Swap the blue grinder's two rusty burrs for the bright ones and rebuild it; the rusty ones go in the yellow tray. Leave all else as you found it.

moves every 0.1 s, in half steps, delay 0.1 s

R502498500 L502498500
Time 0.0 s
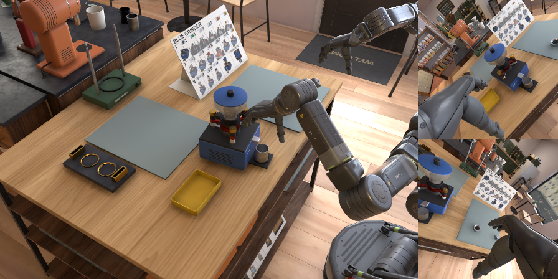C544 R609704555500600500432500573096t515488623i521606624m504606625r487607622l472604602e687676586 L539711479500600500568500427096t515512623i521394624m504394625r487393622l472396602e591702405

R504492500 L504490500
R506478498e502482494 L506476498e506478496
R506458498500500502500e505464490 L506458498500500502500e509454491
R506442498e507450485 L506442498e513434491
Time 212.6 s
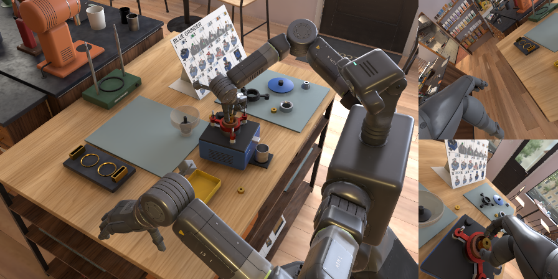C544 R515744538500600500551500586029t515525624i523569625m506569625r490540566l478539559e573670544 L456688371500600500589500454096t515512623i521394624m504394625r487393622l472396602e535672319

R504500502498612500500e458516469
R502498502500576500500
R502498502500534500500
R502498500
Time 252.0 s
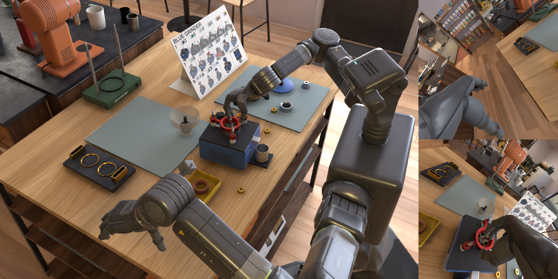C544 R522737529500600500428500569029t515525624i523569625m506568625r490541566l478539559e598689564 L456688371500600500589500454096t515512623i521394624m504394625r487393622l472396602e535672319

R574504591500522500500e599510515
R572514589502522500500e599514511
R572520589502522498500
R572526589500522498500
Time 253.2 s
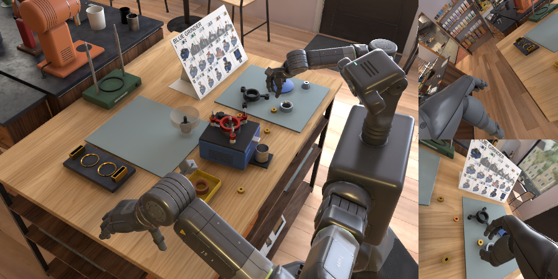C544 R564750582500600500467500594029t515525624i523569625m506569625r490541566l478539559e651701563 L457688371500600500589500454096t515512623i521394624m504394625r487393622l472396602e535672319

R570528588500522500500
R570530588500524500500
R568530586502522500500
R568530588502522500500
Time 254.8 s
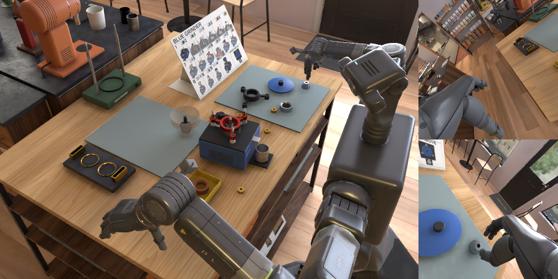C544 R611770640500600500517500599029t515525624i523569625m506569625r490541566l478539559e659702559 L457688372500600500589500454096t515512623i521394624m504394625r487393622l472396602e535672319

hold
hold
R498514498m500501500
R498530498
R498542498
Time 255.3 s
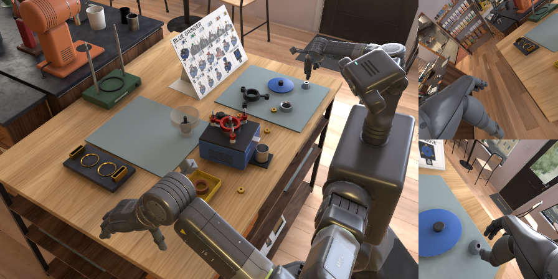C544 R611771640500600500517500599029t515525624i523569625m506569625r490541566l478539559e659702559 L457688371500600500589500454096t515512623i521394624m504394625r487393622l472396602e535672319

R498542500
R500534500
R498524498
hold
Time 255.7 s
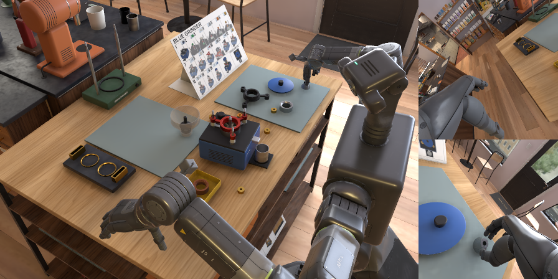C544 R611779639500600500517500599029t515525624i523569625m506569625r490541566l478539559e657703560 L457688372500600500589500454096t515512623i521394624m504394625r487393622l472396602e535672319

hold
R500500500
hold
hold
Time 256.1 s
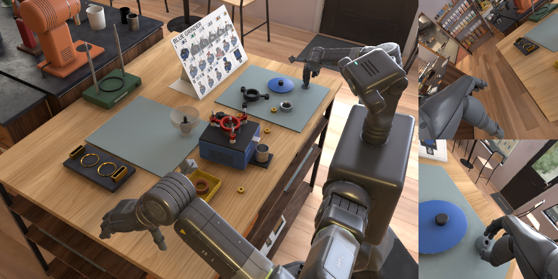C544 R611781639500600500517500599029t515525624i523569625m506569625r490541566l478539559e656703560 L457688371500600500589500454096t515512623i521394624m504394625r487393622l472396602e535672319

hold
R498498500
R496498498
R494498498
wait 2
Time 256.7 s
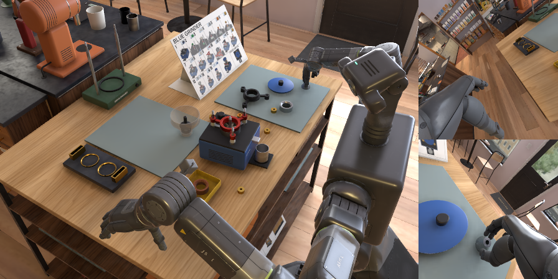C544 R610781639500600500517500599029t515525624i523569625m506569625r490541566l478539559e656703560 L457688371500600500589500454096t515512623i521394624m504394625r487393622l472396602e535672319

hold
Rt500505500i500496500m500495500
Rt500511500i500491500m500490500
Ri500489500m500489500
Rt500502499i500501500m500499499
Rt501509497i499501499m499497497r500500498l500500498
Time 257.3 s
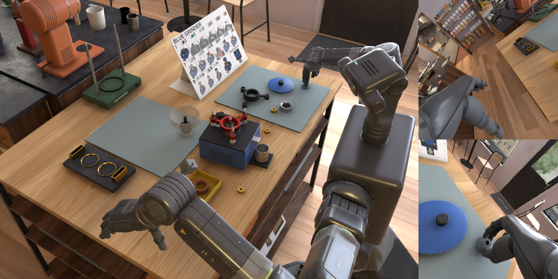C544 R610780639500600500517500599017t515531625i524561626m507564627r490541566l478539559e656703560 L457688371500600500589500454096t515512623i521394624m504394625r487393622l472396602e535672319

Rt501515494i499498498m499494496r500500497l501500497
Rt500507497i500499499m500497498r500500497
Rt500506498i500497499m500493498r500500497l501501497
R500492500t500508498i500495499m500492497r500500497
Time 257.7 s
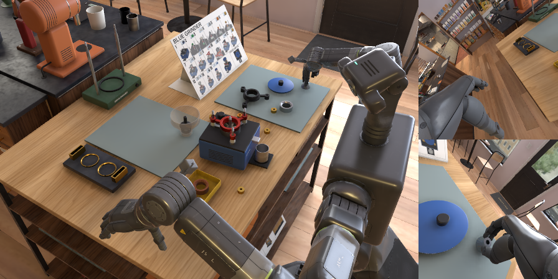C544 R610781639500600500517500599016t516533623i523563624m506565625r490541563l479539557e656703560 L457688371500600500589500454096t515512623i521394624m504394625r487393622l472396602e535672319

R498480498t500510497m500491497r500500497l500500498
R491462493500496500500t500511497r500500497l500500498
R481448481500488500500m500493498l500500498
R459446459500482500500t500512496m500492497r500501497l500501498
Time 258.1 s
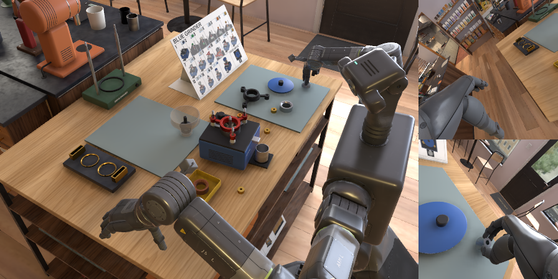C544 R610778639500600500516500599015t516532624i524562624m506564625r490541559l479540554e657703560 L457688372500600500589500454096t515512623i521394624m504394625r487393622l472396602e535672319

R440452436500478500500t501514496i499495499m499491497l500501498
R425456423500476500500t501516495i499494498m499490496
R422456419500476500500t501517495m499489496r499501499l500501499
R420458417498476500500i499493498e502504498
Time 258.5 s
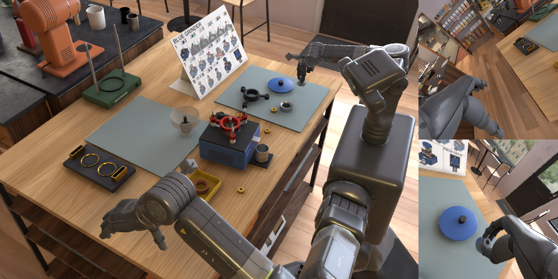C544 R598767626500600500500500600014t516533624i524561625m506564625r490541557l478541551e662702557 L457688371500600500589500454096t515512623i521394624m504394625r487393622l472396602e535672319

R420458417498476500500r500502499e496504502
R420458415498476500500e488502507
R422456417500476500500
R420458417500476500500
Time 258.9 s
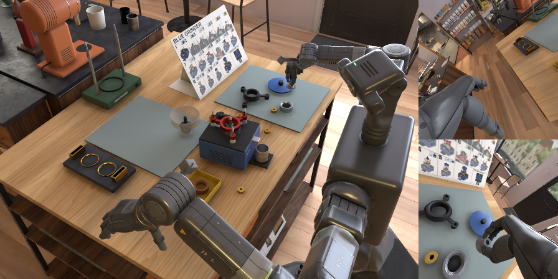C544 R585760612500600500486500599014t516534624i524561625m506564626r490543556l478542551e662702558 L457688371500600500589500454096t515512623i521394624m504394625r487393622l472396602e535672319

R420458417500476500500
R422458417498476500500
R422458417498476500500
R422458417498476500500e447488524
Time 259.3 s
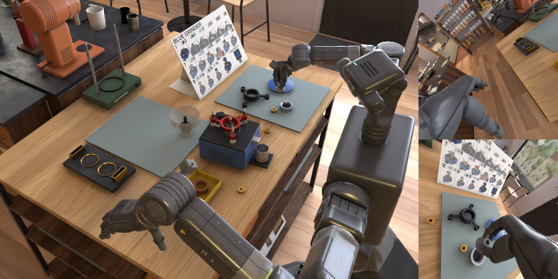C544 R568751593500600500468500595014t516534624i524561625m506564626r490543556l478542551e654702561 L457688371500600500589500454096t515512623i521394624m504394625r487393622l472396602e535672319

R420458417500476500500e441480522 Le502498498
R422458417500476500500
R422458419500476500500
R424460419498476500500
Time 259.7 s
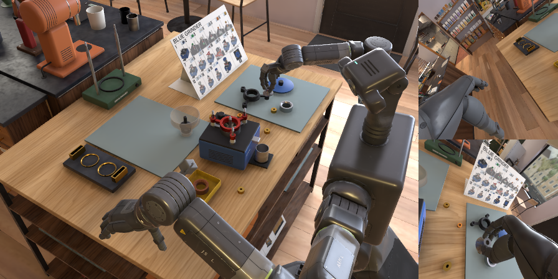C544 R554744578500600501455499589014t516534624i524561625m506564626r490543556l478542551e645699565 L457688371500600500589500454096t515512623i521394624m504394625r487393622l472396602e535672319

R422460417498474500500
R422462417500476500500e414470510 Le500502500
R420464415500476500500e408468504
R420472415500476500500e410470500
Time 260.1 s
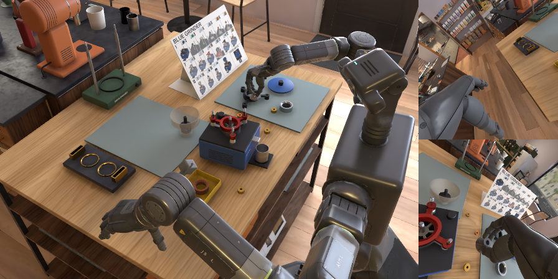C544 R537736560500600500439500579014t516534624i524561625m506564626r490543556l478542551e625693568 L457688371500600500589500454096t515512623i521394624m504394625r487393622l472396602e535672319

R422478415500476500500e407476494
R427484423500478500500e413478490
R435488428498480500500
R448494445498484500500
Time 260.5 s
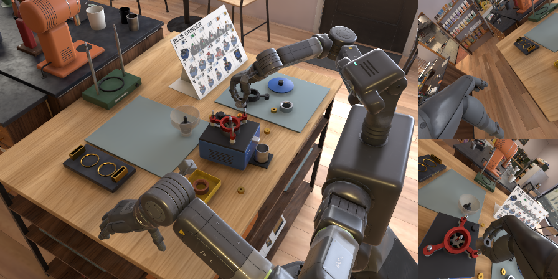C544 R524732545500600501429500570014t516534624i524561625m506564626r490543556l478542551e611689566 L456688371500600500589500454096t515512623i521394624m504394625r487393622l472396602e535672319

R465496460500488502500t500516494i498492497m500488495
R483498481500494502500
hold
R502498502
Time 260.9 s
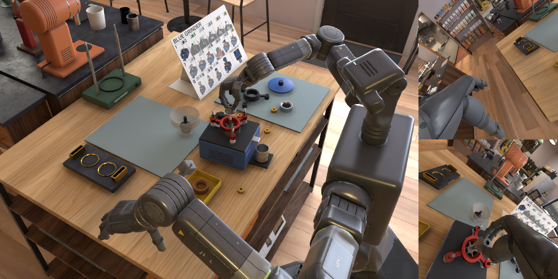C544 R515731536500600500423500564014t515533624i523561624m506564626r490543556l478542551e601688564 L456688371500600500589500454096t515512623i521394624m504394625r487393622l472396602e535672319

hold
hold
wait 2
R504498504
hold
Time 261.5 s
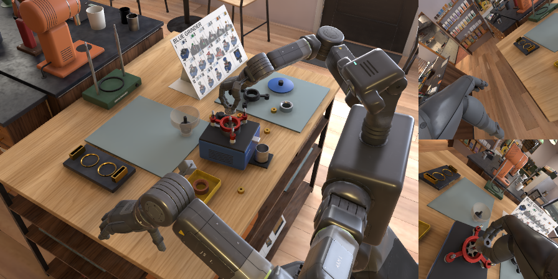C544 R515731537500600500423500564014t515533624i523561624m506564625r490543556l478542551e602688564 L456688371500600500589500454096t515512623i521394624m504394625r487393622l472396602e535672319

hold
hold
R500510502
R500522502
R500530502
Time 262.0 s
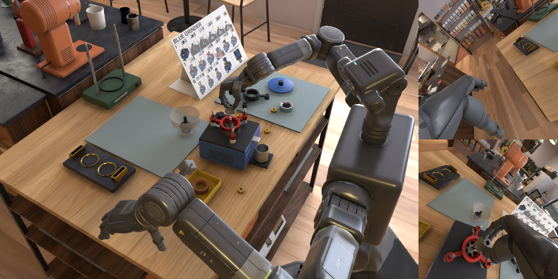C544 R516732537500600500423500564014t515533624i523561624m506564625r490543556l478542551e602688565 L456688371500600500589500454096t515512623i521394624m504394625r487393622l472396602e535672319

R502528502
R502524502
R502518502
R502510502
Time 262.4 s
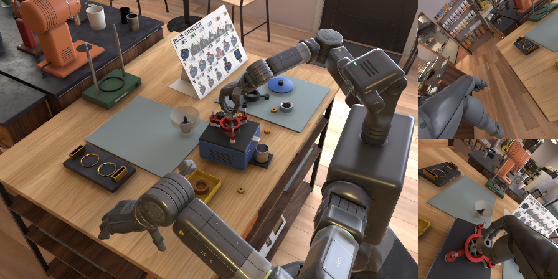C544 R515738537500600500423500564014t515533624i523561624m506564625r490543556l478542551e602691565 L456688371500600500589500454096t515512623i521394624m504394625r487393622l472396602e535672319

hold
hold
hold
R500514502
R500532502e498506500
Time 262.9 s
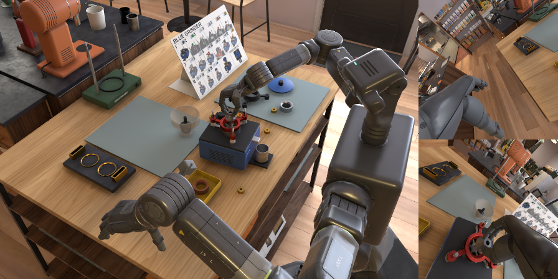C544 R516740537500600500423500564014t515533624i523561624m506564625r490543556l478542551e602692565 L456688371500600500589500454096t515512623i521394624m504394625r487393622l472396602e535672319

R502546500
R502544500
R502538502
R502528502
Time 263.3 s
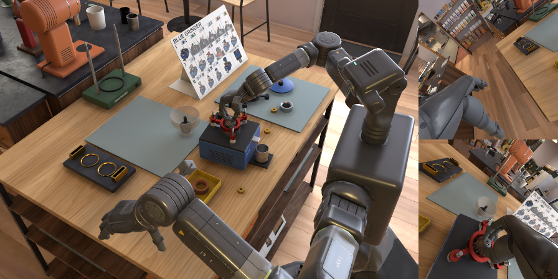C544 R515747537500600500423500564014t515533624i523561624m506564625r490543556l478542551e601694565 L456688371500600500589500454096t515512623i521394624m504394625r487393622l472396602e535672319

hold
R502504502
Rt500518494i499494498
hold
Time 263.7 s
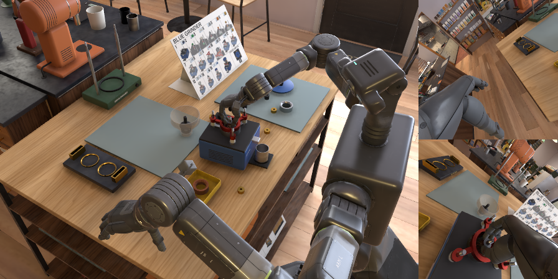C544 R515751537499600500423499564014t515532624i523560624m506563625r490543556l478542551e601696565 L456688371500600500589500454096t515512623i521394624m504394625r487393622l472396602e535672319

hold
R502504502500498498500t500509497i500497499m500494498
Rt501500500i500499500m500499500
Rt500499500i500501500m500501500
R502500502498502500500t500499500i500502500m500502500
R502486502t500499500i500503500m500503500
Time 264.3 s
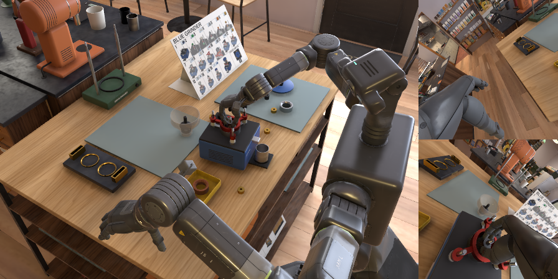C544 R515751537500600501422500563017t515530624i523561624m506564625r490543556l478542551e601696565 L456688371500600500589500454096t515512623i521394624m504394625r487393622l472396602e535672319

R502468504t500498500i500503500m500503500
R505446510500504500500t500497500i500503500m500503500
R507438522500508500500t500496500r500499502l500499501
R516452553500512500500i500503501r500496504l501497503
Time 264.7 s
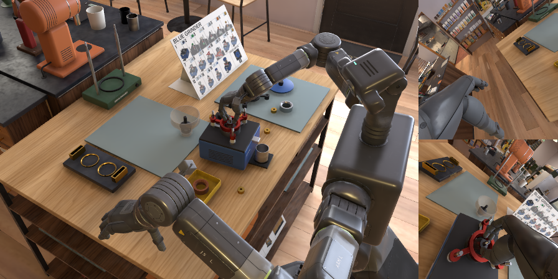C544 R516746537500600500423500564023t515528624i523565624m506568625r490543556l478542551e602694565 L456688371500600500589500454096t515512623i521394624m504394625r487393622l472396602e535672319

R522482583500516500500t500498500r500499505l500499504e545494509
R527514600500518500500i500502501r500499503l500499503e555504510
R527538600500518500500r499501504l500501504
R526560588500516500500i500501500
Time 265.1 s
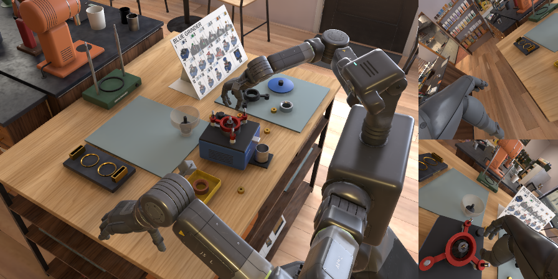C544 R519741551500600500430500572028t515525624i523568625m506569625r490541561l478540555e609692567 L456688371500600500589500454096t515512623i521394624m504394625r487393622l472396602e535672319

R523576579500516500500r500501503
R521582575500516500500r500500502l500500501
R519582573500516500500
R519580571502516500500r500499501
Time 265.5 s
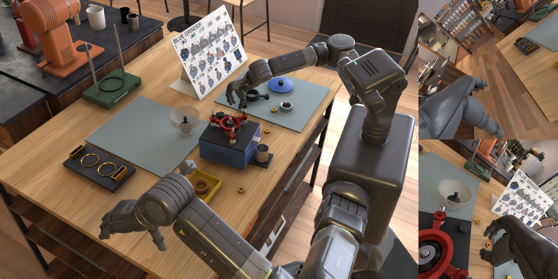C544 R524757569500600499440501580028t515525624i523568625m506569625r490541564l478540558e616700568 L456688371500600500589500454096t515512623i521394624m504394625r487393622l472396602e535672319

R519580571502516502500r500499501l501499501
R518574565500514502500e502520500
R516564557500512500500
R513548543500510500500
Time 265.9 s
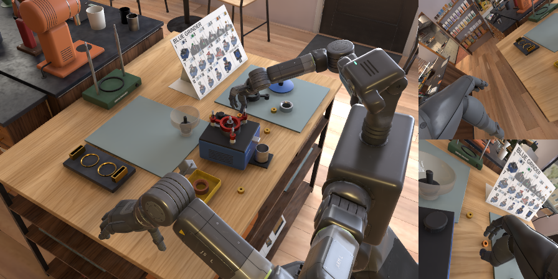C544 R527771581500600500447500585028t515525624i523568625m506569625r490540565l479540559e617704568 L456688371500600500589500454096t515512623i521394624m504394625r487393622l472396602e535672319

R510534531500508500500l500500501
R505518516
hold
R500498500
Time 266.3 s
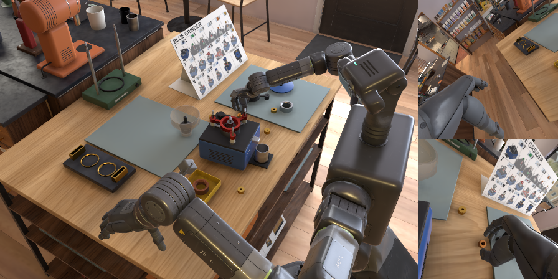C544 R529778588500600499452501588028t515525624i523568625m506569625r490540566l478539560e617706568 L456688371500600500589500454096t515512623i521394624m504394625r487393622l472396602e535672319

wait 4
R500498500
hold
hold
R501508508t500499500i500501500m501501500
R503520516
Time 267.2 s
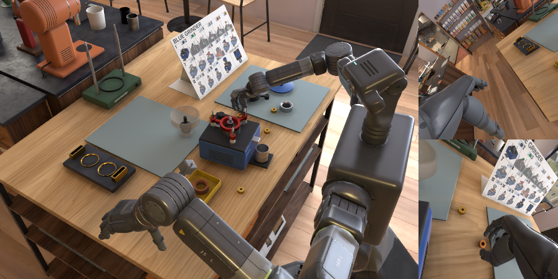C544 R529778588500600500452501588028t515525624i523569625m506569625r490540566l478539560e617706568 L456688371500600500589500454096t515512623i521394624m504394625r487393622l472396602e535672319

R505530514t500499500m500501500
R504534506
R502528502
R502522500
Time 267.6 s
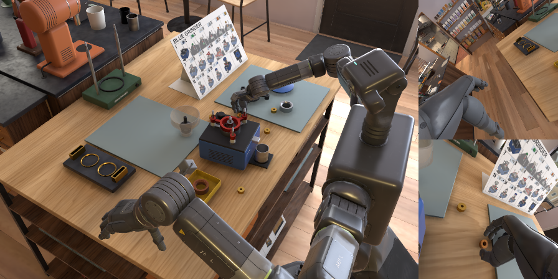C544 R529784590500600499452501588030t515524624i523569625m506570625r490540566l478539560e616708568 L456688371500600500589500454096t515512623i521394624m504394625r487393622l472396602e535672319

R500510500
hold
hold
Rt500502500i501497500m500497500
Rt500508500i500492500m500492500
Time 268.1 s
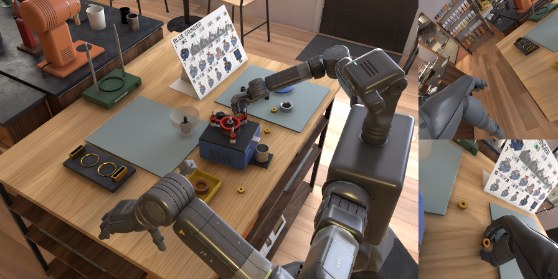C544 R529786590500600500452500588030t515524624i523569625m506570625r490540566l478539560e615709567 L456688371500600500589500454096t515512623i521394624m504394625r487393622l472396602e535672319

Rt500511500i500489500m500488500
Rt500503499i500498499m500499499l501500499
Rt501508498i499496498m500497498r500500498l501500498
Rt502514496i499494498m500495497r500500497l501500497
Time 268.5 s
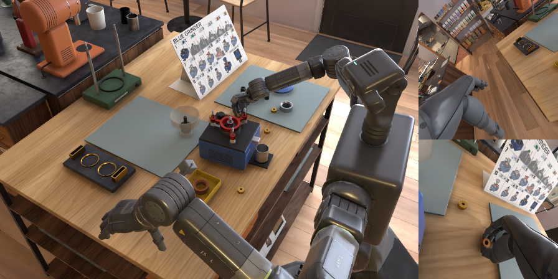C544 R529786590500600500452501588015t515532624i524562625m506562625r490540565l479539559e615709567 L456688371500600500589500454096t515512623i521394624m504394625r487393622l472396602e535672319

Rt502515495i499492498m500492497r500500497
R500498500i499492498r500500497l500500497
R500492500t501513496r500500497
R500480500l500500498
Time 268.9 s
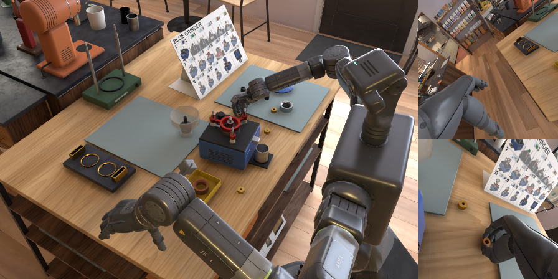C544 R529786590500600500452501588012t516534623i524561625m506561624r490540562l479540556e615709567 L456688371500600500589500454096t515512623i521394624m504394625r487393622l472396602e535672319

R500462496500498502500r500501497l501501498
R497444486500494502500e514476503
R492430466500488500500r500501497l500501498e512472503
R486422445500484498500e506470502
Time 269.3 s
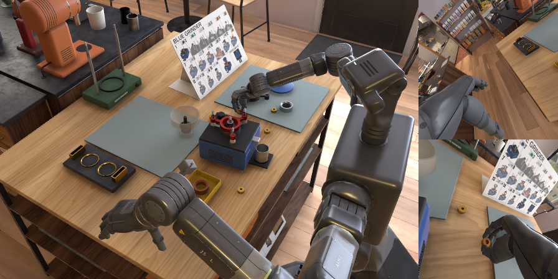C544 R529776587500600500449500586012t516534624i524561625m506561624r490541558l479541553e618705568 L456688371500600500589500454096t515512623i521394624m504394625r487393622l472396602e535672319

R483418433500484498500
R481414427500484500500t500513496r500501499l500501499
R481414425500484500500
R479412425500484500500
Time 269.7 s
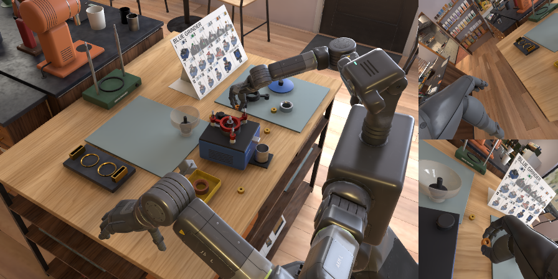C544 R525760573500600500439500579012t515534624i524561625m506561624r490542557l478542552e618700568 L456688371500600500589500454096t515512623i521394624m504394625r487393622l472396602e535672319

R481418423500484500500r499501499l500500499
R478422417498482500500e472464496
R478430411498482500500
R476438409500484498500
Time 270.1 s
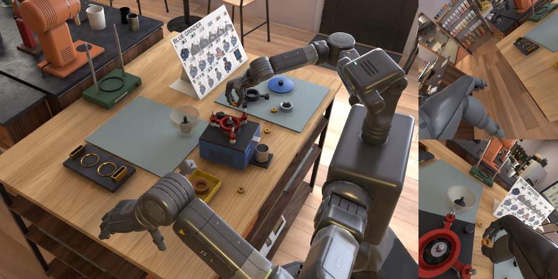C544 R521746559499600500432499573012t515534624i524561625m506561624r490543556l478542551e615696568 L456688371500600500589500454096t515512623i521394624m504394625r487393622l472396602e535672319

R478454411500484498500
R479464419500486500500
R484478437498490500500
R489486453498492500500
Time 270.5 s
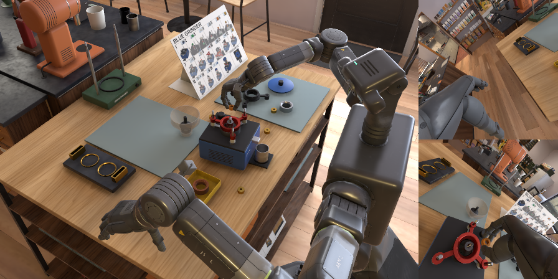C544 R516737540500600500424500565012t515534624i524561625m506561624r489543556l478542551e604691565 L456688371500600500589500454096t515512623i521394624m504394625r487393622l472396602e535672319

R494494476
R499498492
hold
hold
hold
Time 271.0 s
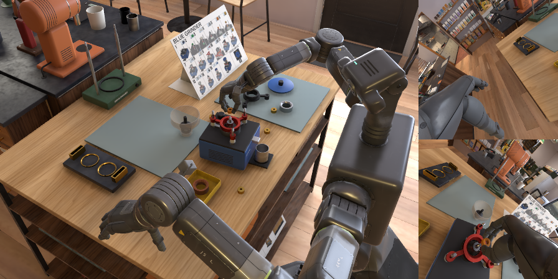C544 R516736537500600500423500564012t515534624i524561625m506561624r489543556l478542551e602690565 L456688371500600500589500454096t515512623i521394624m504394625r487393622l472396602e535672319

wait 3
R502516502
R502530502e504506504
R504536502
R502528502
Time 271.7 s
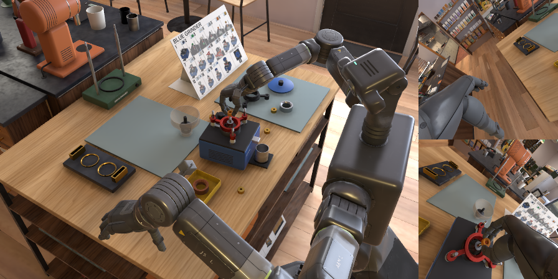C544 R516740537500600500423500564012t515534624i524561625m506561624r489543556l478542551e602691565 L456688371500600500589500454096t515512623i521394624m504394625r487393622l472396602e535672319

R502516502
hold
hold
hold
R500512500
